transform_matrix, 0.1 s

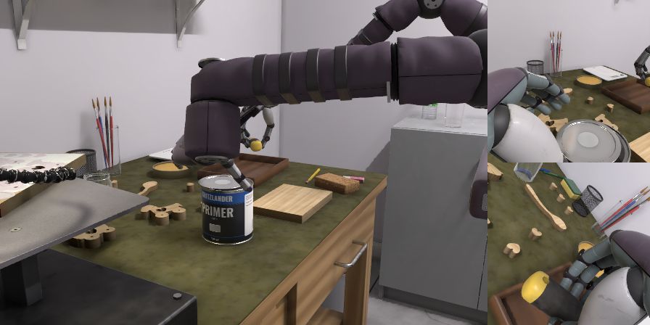R 761 51 115, 11 3 -99, 81 57 10, 25, tips 14 21 140, 21 61 140, 4 62 140, -12 60 136, -27 59 121. L 598 477 160, 6 -72 -70, -93 20 -30, 114, tips 15 25 137, 21 -110 141, 4 -110 141, -13 -110 136, -28 -111 118. Camera 140 1182 391, 49 -84 -25, -86 -50 0
right matrix: -0.571 0.814 0.109 0.761 0.820 0.572 0.027 0.051 -0.040 0.104 -0.994 0.115; gripper: 0.025; thumb: 0.014 0.021 0.140; index: 0.021 0.061 0.140; middle: 0.004 0.062 0.140; ring: -0.012 0.060 0.136; little: -0.027 0.059 0.121
left matrix: -0.353 -0.933 0.064 0.598 -0.668 0.204 -0.716 0.477 0.655 -0.295 -0.696 0.160; gripper: 0.114; thumb: 0.015 0.025 0.137; index: 0.021 -0.110 0.141; middle: 0.004 -0.110 0.141; ring: -0.013 -0.110 0.136; little: -0.028 -0.111 0.118

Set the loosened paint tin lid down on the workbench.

right matrix: -0.447 0.886 0.119 0.797 0.893 0.449 0.011 0.033 -0.044 0.111 -0.993 0.111; gripper: 0.011; thumb: 0.016 0.058 0.127; index: 0.019 0.041 0.132; middle: 0.005 0.052 0.136; ring: -0.011 0.053 0.133
left matrix: -0.467 -0.884 0.019 0.603 -0.716 0.365 -0.595 0.472 0.519 -0.292 -0.804 0.167; index: 0.021 -0.111 0.141; middle: 0.004 -0.109 0.141; little: -0.028 -0.112 0.118
